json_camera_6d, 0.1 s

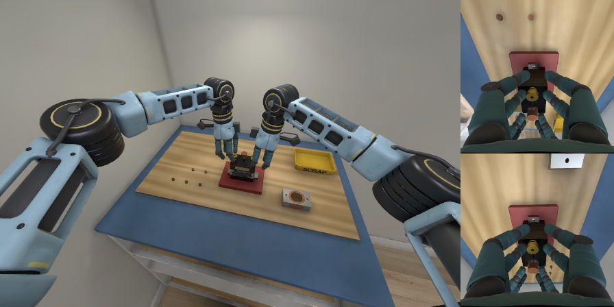R 99 25 571, -13 72 68, -24 64 -73, 21, tips 19 -19 131, 19 19 131, -19 18 131, -19 -25 132. L -4 -2 603, 13 76 63, 24 -64 73, 21, tips 19 19 131, 19 -19 131, -19 -26 132, -19 18 131. Base. Camera 1385, 0 -74 -67
{"right": {"position": [0.099, 0.025, 0.571], "rotation": [0.964, 0.251, -0.089, -0.235, 0.645, -0.727], "gripper": 0.021, "thumb": [0.019, -0.019, 0.131], "index": [0.019, 0.019, 0.131], "middle": [-0.019, 0.018, 0.131], "ring": [-0.019, -0.025, 0.132]}, "left": {"position": [-0.004, -0.002, 0.603], "rotation": [-0.962, -0.060, 0.267, 0.242, -0.643, 0.727], "gripper": 0.021, "thumb": [0.019, 0.019, 0.131], "index": [0.019, -0.019, 0.131], "middle": [-0.019, -0.026, 0.132], "ring": [-0.019, 0.018, 0.131]}, "base": [0.000, 0.000, 0.000]}

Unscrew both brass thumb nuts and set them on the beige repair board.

{"right": {"position": [0.100, 0.020, 0.577], "rotation": [0.970, 0.212, -0.120, -0.231, 0.646, -0.727], "gripper": 0.022, "thumb": [0.019, -0.018, 0.131], "index": [0.019, 0.019, 0.131], "middle": [-0.019, 0.019, 0.131], "ring": [-0.019, -0.015, 0.130]}, "left": {"position": [-0.005, 0.003, 0.596], "rotation": [-0.969, -0.096, 0.226, 0.233, -0.649, 0.724], "gripper": 0.022, "thumb": [0.019, 0.019, 0.131], "index": [0.019, -0.019, 0.131], "middle": [-0.019, -0.015, 0.130], "ring": [-0.019, 0.019, 0.131]}, "base": [0.000, 0.000, 0.000]}
